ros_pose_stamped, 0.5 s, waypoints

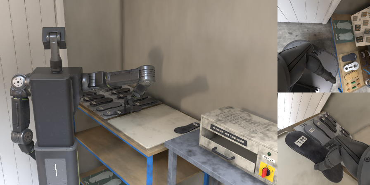R 295 -392 905, -1 7 -100, 82 57 3, 42, tips 12 3 105, 13 77 107, 5 38 53, -9 36 47, -18 35 43. L 154 11 471, -3 -88 -48, -53 -39 75, 81, tips 13 10 103, 18 -89 104, 3 -90 105, -10 -90 102, -24 -88 86. Base. Camera -1740 -425 1804, 93 -2 -36, -2 -100 0
right_pose: {position: {x: 0.2955, y: -0.3923, z: 0.9052}, orientation: {x: -0.464, y: -0.885, z: -0.030, w: 0.022}}
right_gripper: {position: 0.0420}
right_thumb: {thumb_x: 0.0124, thumb_y: 0.0026, thumb_z: 0.1051}
right_index: {index_x: 0.0129, index_y: 0.0767, index_z: 0.1072}
right_middle: {middle_x: 0.0054, middle_y: 0.0376, middle_z: 0.0527}
right_ring: {ring_x: -0.0089, ring_y: 0.0358, ring_z: 0.0472}
right_little: {little_x: -0.0184, little_y: 0.0350, little_z: 0.0431}
left_pose: {position: {x: 0.1544, y: 0.0106, z: 0.4706}, orientation: {x: 0.825, y: -0.245, z: 0.129, w: 0.493}}
left_gripper: {position: 0.0806}
left_thumb: {thumb_x: 0.0127, thumb_y: 0.0104, thumb_z: 0.1033}
left_index: {index_x: 0.0177, index_y: -0.0890, index_z: 0.1042}
left_middle: {middle_x: 0.0034, middle_y: -0.0895, middle_z: 0.1052}
left_ring: {ring_x: -0.0105, ring_y: -0.0901, ring_z: 0.1021}
left_little: {little_x: -0.0236, little_y: -0.0879, little_z: 0.0857}
base: {forward: 0.0000, left: 0.0000, turn_left: 0.000}

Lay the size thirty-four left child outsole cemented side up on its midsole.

right_pose: {position: {x: 0.3397, y: -0.3479, z: 0.9064}, orientation: {x: -0.463, y: -0.885, z: -0.033, w: 0.022}}
right_gripper: {position: 0.0267}
right_thumb: {thumb_x: 0.0132, thumb_y: 0.0193, thumb_z: 0.1049}
right_index: {index_x: 0.0132, index_y: 0.0604, index_z: 0.1080}
right_middle: {middle_x: 0.0054, middle_y: 0.0372, middle_z: 0.0530}
right_ring: {ring_x: -0.0091, ring_y: 0.0360, ring_z: 0.0469}
right_little: {little_x: -0.0181, little_y: 0.0351, little_z: 0.0432}
left_pose: {position: {x: 0.1543, y: 0.0105, z: 0.4706}, orientation: {x: 0.825, y: -0.245, z: 0.129, w: 0.493}}
left_thumb: {thumb_x: 0.0126, thumb_y: 0.0103, thumb_z: 0.1033}
left_ring: {ring_x: -0.0106, ring_y: -0.0901, ring_z: 0.1021}
left_little: {little_x: -0.0237, little_y: -0.0879, little_z: 0.0857}
base: {forward: 0.0000, left: -0.0001, turn_left: 0.000}
